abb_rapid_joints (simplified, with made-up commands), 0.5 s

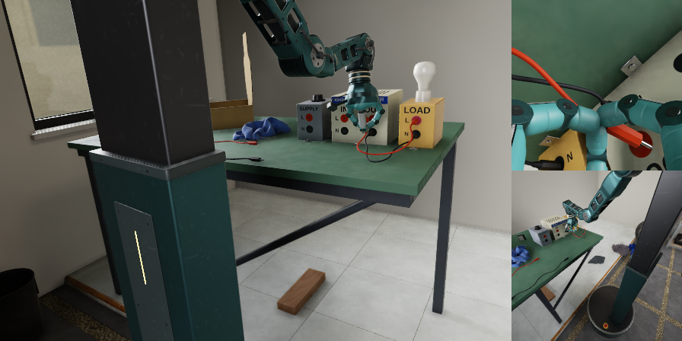R joints 2 35 65 -11 -112 -24, 606 -20 67, 42 8 -90, 84 35 42, 1, tips 0 -6 134, 8 4 139, -9 5 139. Torso joints 804. Base. Camera -435 -523 305, 70 65 -30, 66 -74 -8
MoveAbsJ [1.5,34.9,64.9,-10.5,-111.8,-24.2], v10, fine, tool0;
g_MoveTo 0.6;
Set_thumb [0.0,-6.4,133.7];
Set_index [7.7,4.5,139.5];
Set_middle [-9.1,5.3,139.2];
Set_torso [803.7];
Set_base [0.0,0.0,0.0];

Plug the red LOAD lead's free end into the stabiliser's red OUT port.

MoveAbsJ [2.0,40.9,51.2,-2.9,-109.9,-8.7], v150, fine, tool0;
g_MoveTo 0.0;
Set_thumb [0.0,-8.8,134.7];
Set_index [-4.3,-2.6,132.7];
Set_middle [0.8,-0.7,132.4];
